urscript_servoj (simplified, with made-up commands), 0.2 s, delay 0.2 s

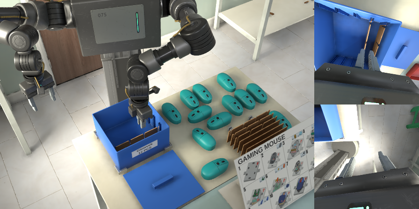R joints 133 50 -123 133 -73 21 -44, 400 -331 1105, 0 0 -100, 53 -85 0, 68. L joints 105 3 -113 101 -66 10 119, 472 30 980, 0 0 -100, 94 35 0, 13. Torso joints 784. Base. Camera 1390 -48 2078, -67 11 -73, 18 98 -2
right: servoj([2.3214, 0.8665, -2.1431, 2.3155, -1.2780, 0.3584, -0.7619])
right: rq_move(98)
left: servoj([1.8272, 0.0470, -1.9657, 1.7682, -1.1454, 0.1795, 2.0685])
left: rq_move(224)
set_torso([0.784])
set_base([0.000, 0.000, 0.0000])

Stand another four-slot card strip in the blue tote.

right: servoj([2.3182, 0.8643, -2.1435, 2.3145, -1.2766, 0.3557, -0.7607])
left: servoj([1.9275, 0.2765, -1.9801, 1.9410, -1.1603, 0.2174, 1.9976])
set_base([0.000, 0.000, 0.0001])
